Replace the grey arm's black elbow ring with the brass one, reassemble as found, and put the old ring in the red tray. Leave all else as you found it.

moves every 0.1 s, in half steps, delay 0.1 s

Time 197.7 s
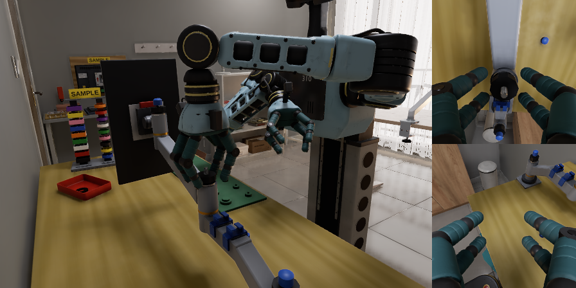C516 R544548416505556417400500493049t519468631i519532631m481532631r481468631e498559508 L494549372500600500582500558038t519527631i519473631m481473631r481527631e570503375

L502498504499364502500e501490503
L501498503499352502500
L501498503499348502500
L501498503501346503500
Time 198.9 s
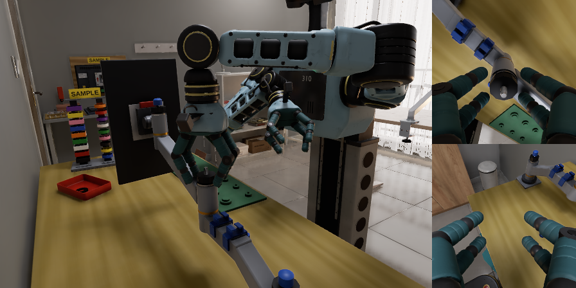C516 R544548416505556417400500493049t519468631i519532631m481532631r481468631e498559508 L494549372500600499402500521038t519527631i519473631m481473631r481527631e570500375

L501498503502346501500
L501498503502346501500
L501498503500346500500
L502498501500346500500
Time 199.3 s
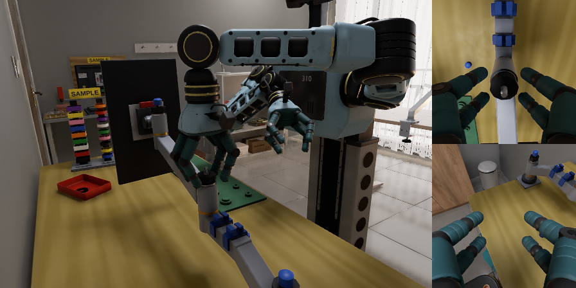C516 R544548416505556417400500493049t519468631i519532631m481532631r481468631e498559508 L494549372500600500419500441038t519527631i519473631m481473631r481527631e570498376

L501498503499346502500
L502498504499348502500t500494500i500506500m500506500r500494500
L502500504500366500500t500488500i500512500m500512500r500488500
L502498504502390501500t500488500i500512500m500512500r500488500e496488507
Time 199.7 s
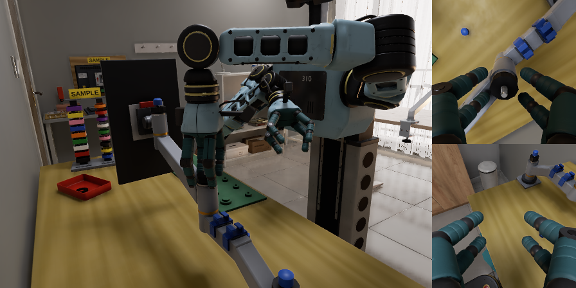C516 R544548416505556417400500493049t519468631i519532631m481532631r481468631e498559508 L494549372500600499489499401036t519526631i519474631m481474631r481526631e570497376

L501498503500428500500t500497500i500503500m500503500r500497500
Lt500491497i500514495m500514495r500486495
L501498503500500500500t500481491i500528486m500528486r500472486
L501498503500534500500t500479490i500530484m500530484r500471484
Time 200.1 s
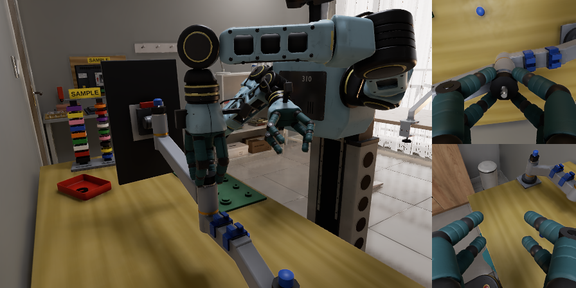C516 R544548416505556417400500493049t519468631i519532631m481532631r481468631e498560507 L494549372500600499536499407016t519516631i519484631m481484630r481515630e570495377

L501496503500576500500m500528484
L502496504500612500500t499480490i500528483m500529483r500472483
L502496504500634500500t499480490i500529482m500530482r500471482
L502496504498644499500t499479489i500531480m500531480r500470480
